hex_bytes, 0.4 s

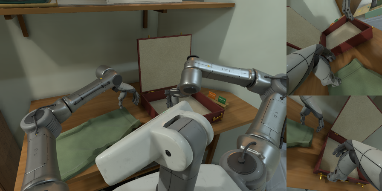R 146 505 702, 0 100 0, -16 0 99, 69, tips 12 9 134, 25 93 136, 7 94 136, -11 94 131. L -71 558 820, 0 100 0, -83 0 -55, 69, tips 12 -8 134, 25 -94 135, 6 -93 135, -11 -94 132. Base. Camera 659, 1 52 86, 100 -1 0

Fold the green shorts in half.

8008008008008008005508008008008008008008008008008008008008257E29D57BF810801556800800800800800800800800800800800800800800800
